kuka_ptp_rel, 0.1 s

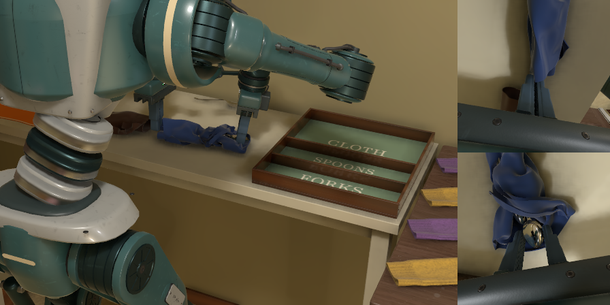R joints 59 40 -79 95 75 -77 -56, 442 -149 19, -6 16 -98, 95 32 0, 28. L joints 70 23 -95 99 71 -81 -15, 400 45 28, -1 0 -100, -100 6 1, 2. Torso joints 376. Base. Camera -886 -650 719, 82 33 -46, 38 -93 1

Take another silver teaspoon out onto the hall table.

R: PTP_REL {A1 0.16, A2 0.08, A3 0.10, A4 0.20, A5 0.13, A6 -0.22, A7 0.10}
R: GRIP(21.7)
L: GRIP(0.0)
